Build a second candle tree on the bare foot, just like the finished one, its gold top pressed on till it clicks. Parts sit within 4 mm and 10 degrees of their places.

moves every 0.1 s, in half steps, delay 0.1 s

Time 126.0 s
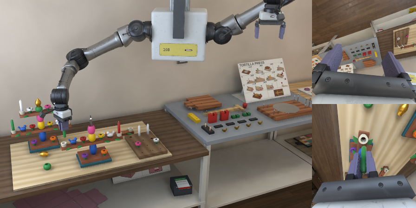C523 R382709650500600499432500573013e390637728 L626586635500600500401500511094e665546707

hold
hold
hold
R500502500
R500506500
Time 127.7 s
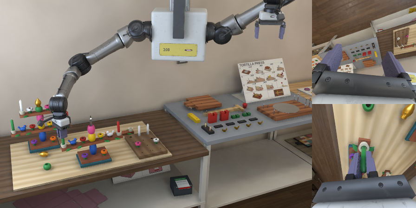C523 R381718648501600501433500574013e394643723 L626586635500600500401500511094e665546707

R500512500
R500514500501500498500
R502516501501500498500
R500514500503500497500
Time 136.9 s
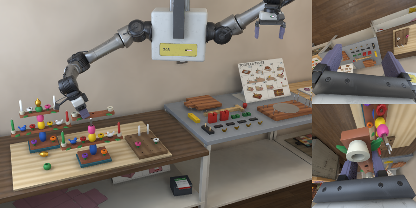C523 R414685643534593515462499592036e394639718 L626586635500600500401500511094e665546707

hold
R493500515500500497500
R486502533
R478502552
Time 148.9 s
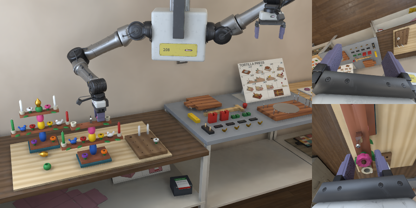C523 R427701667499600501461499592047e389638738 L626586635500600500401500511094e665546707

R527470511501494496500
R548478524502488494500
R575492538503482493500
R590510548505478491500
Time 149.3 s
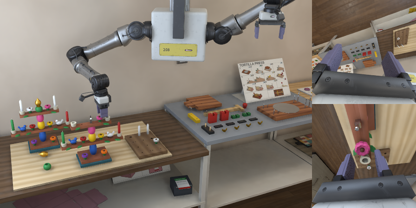C523 R432695670501600502457499590047e389636738 L626586635500600500401500511094e665546707

R595528554506480489500
R591540556506484489500
R583556557506488489500
R576568559505492491500
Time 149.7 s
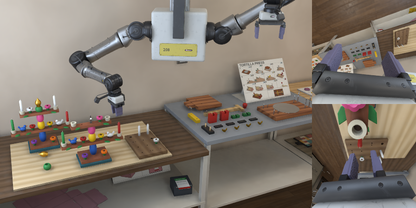C523 R452700681508600506445499583031e393644738 L626586635500600500401500511094e665546707

R570574562505496491500
R566572564505496491500e536554532
R563566572505494494500
R562560579505494494500
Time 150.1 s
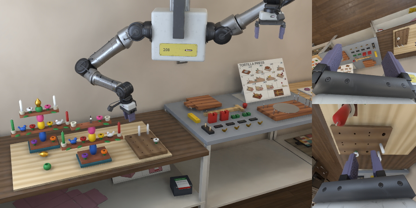C523 R467715694514599510441500581031e400656742 L626587635500600500401500511094e665546707

R559552586505492494500
R555548591504490495500
R554542593502490494500
R553540587502492494500
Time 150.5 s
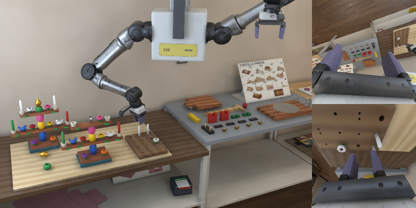C523 R479727712517597515436500577031e406663750 L626586635500600500401500511094e665546707

R543532574503492497500
R533524555503494497500
R517512530
hold
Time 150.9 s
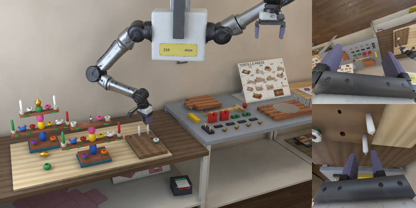C523 R489734728519597517432501573031e411667758 L626586635500600500401500511094e665546707

hold
R498500499
hold
hold
R498514499
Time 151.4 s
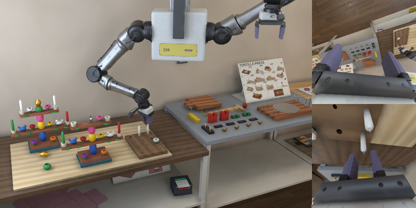C523 R490734729519597518432500573031e411667758 L626586635500600500401500511094e665546707

R498530499500498500500
R500540500
R500544500
R500542500
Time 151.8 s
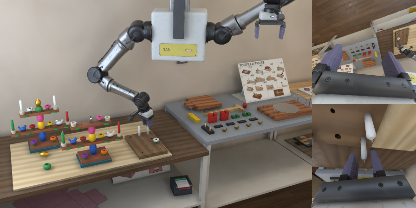C523 R489741729519597518431500572031e412669758 L626586635500600500401500511094e665546707

R500534500500500500478
R499522502
R499510502
R500502500
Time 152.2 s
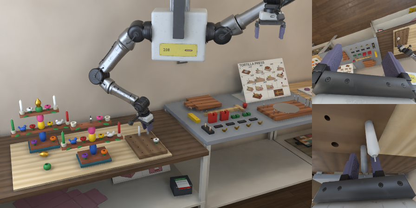C523 R489747729519596518431500572025e415671758 L626586635500600500401500511094e665546707

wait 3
R500500500500500500496
R500500500500500500504
hold
hold
R500486500e501498508
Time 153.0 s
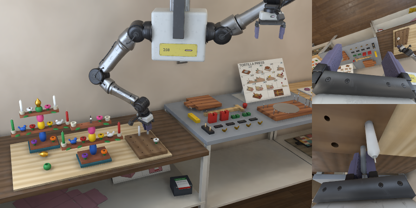C523 R489747729519597518431500572013e415671758 L626586635500600500401500511094e665546707

R500472500e497494507
R500458500
R497448495
R486442479
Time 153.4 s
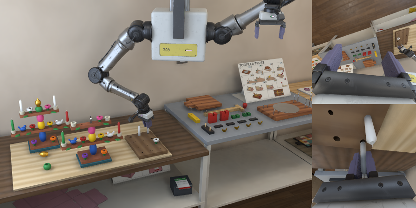C523 R489741729519597518431500572013e414669759 L626586635500600500401500511094e665546707

R474442459
R462440438503500500500
R454440427504500498500
R448438424
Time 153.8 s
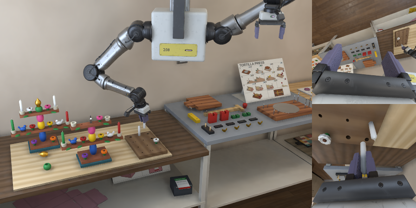C523 R483728719519596519431500572013e408665754 L626587635500600500401500511094e665546707

R444434429501502498500
R442428438
R439424442
R439422445
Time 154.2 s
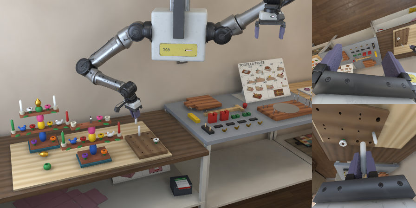C523 R471713705521596519432500573013e399655745 L626586635500600500401500511094e665546707

R439420448500502500500
R439420448
R436422448500502500500
R436430445
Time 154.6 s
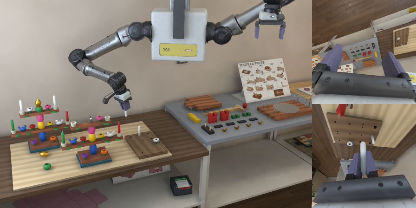C523 R458696694521596519432500574013e390641740 L626586635500600500401500511094e665546707

R436440440499500502500
R436460435
R437478431499500502500
R447496439499500502500
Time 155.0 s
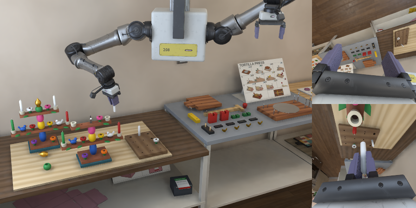C523 R444685680520596518433500574013e387631738 L626586635500600500401500511094e665546707

R461504450499498502500
R479506472499498502500
R493502489
hold
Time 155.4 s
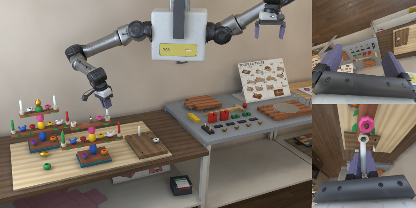C523 R437685672519596518432500573013e388632734 L626586635500600500401500511094e665546707

hold
R499502502
R499508502
R497510503
R499512502
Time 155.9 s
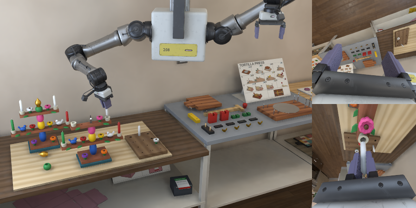C523 R437686672519597518432500573013e388633734 L626586635500600500401500511094e665546707

R499510502
R500512500
R500512500
R500512500
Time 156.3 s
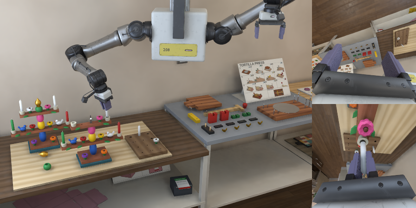C523 R437688672519597518432500573013e388633734 L626586635500600500401500511094e665546707

R502510501
R502512501499500502500
R502512501
R500512500497500503500
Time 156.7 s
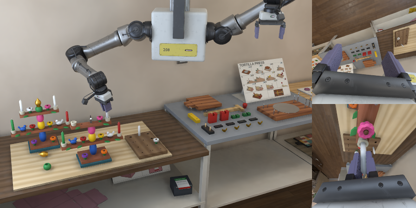C523 R437690672519597518432500573013e388634734 L626586635500600500401500511094e665546707

R500512500497500503500
R500514500499500504500
R500514500499500504500
R500514500499500504500
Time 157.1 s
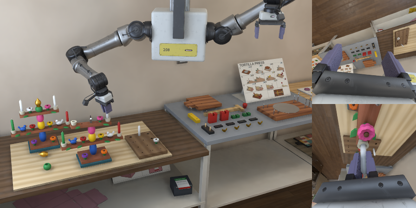C523 R437693672518597516432500573013e389635735 L626586635500600500401500511094e665546707

R500512500497500503500
R500510500
R499504502
R497500500501500498500
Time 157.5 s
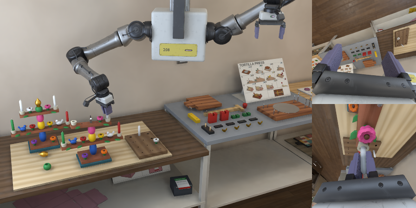C523 R438694672516598515432499573013e389636734 L626586635500600500401500511094e665546707

R496494499502500494500
R496492499503500493514
R498492499
hold
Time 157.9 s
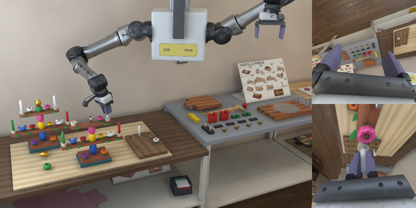C523 R437694672519597517432501573013e389635735 L626587635500600500401500511094e665546707

R500498500
hold
hold
hold
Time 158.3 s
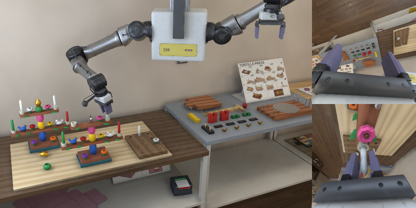C523 R437693672519597517432501573027e388635735 L626586635500600500401500511094e665546707

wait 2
R500484500
R503464500500500500520
R509446505501502498500
R521438512
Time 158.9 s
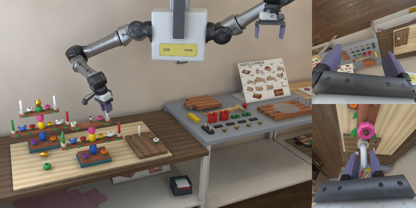C523 R437689672519597517432501573027e388634735 L626586635500600500401500511094e665546707

R540450517500504500500e500498497
R559474520499508502500
R573512521497512503500
R580542516495514506500
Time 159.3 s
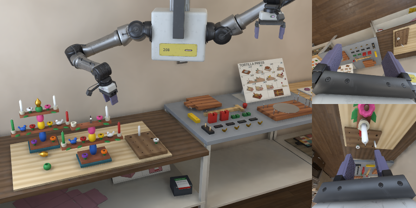C523 R445679675520597516435501576047e388633734 L626587635500600500401500511094e665546707

R584564511494516511500
R585572510493516512500
R584574511493516512500
R581574514492516509500
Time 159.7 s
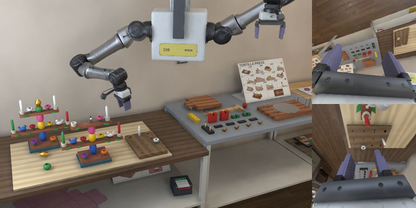C523 R462691678515598510443500582047e396648729 L626586635500600500401500511094e665546707

R577578519492514509500
R571580527495512509500
R566584533497510507500
R559586538497508507500
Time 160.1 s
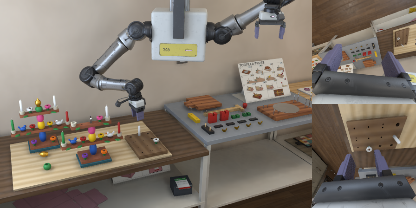C523 R479708682508600504453500588047e409665728 L626586635500600500401500511094e665546707

R557586541497506507500e557552531
R556586543496506505500
R556586543496508505500
R551582539498506506500
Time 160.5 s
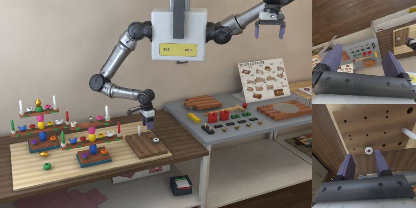C523 R491726691504600502457500590047e421676734 L626586635500600500401500511094e665546707

R543566533499504504500
R532548524497504503500
R516526513
hold
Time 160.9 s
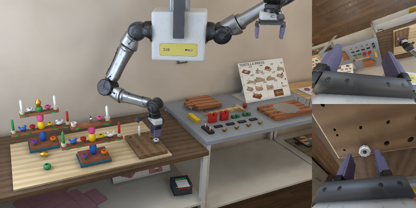C523 R501741698500600500461500592047e431682738 L626586635500600500401500511094e665546707

R498500499
hold
hold
hold
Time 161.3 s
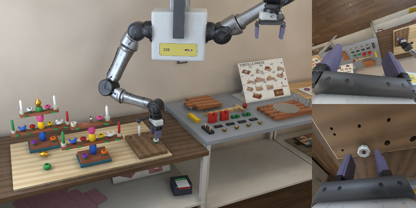C523 R501742699500600500461500592047e431683739 L626586635500600500401500511094e665546707

R500510500
R500522500
R500530500
R500532500
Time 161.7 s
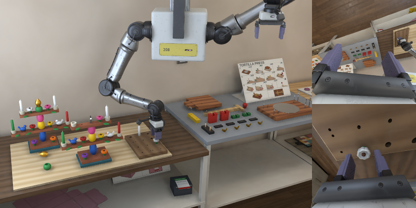C523 R501745699500600500461500592047e432683739 L626586635500600500401500511094e665546707

R500528500
R502522501500500500482
R502514501
R500508500
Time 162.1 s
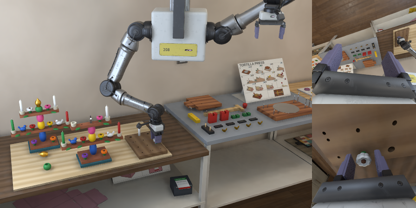C523 R501751699500600500461500592046e433684739 L626586635500600500401500511094e665546707

hold
hold
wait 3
R500488500
R500472500
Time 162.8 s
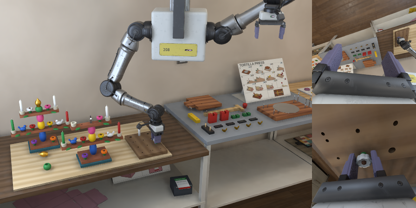C523 R501751699500600500461500592033e433684739 L626586635500600500401500511094e665546707

R500458500
R498448496
R485442475502498501500
R469438452
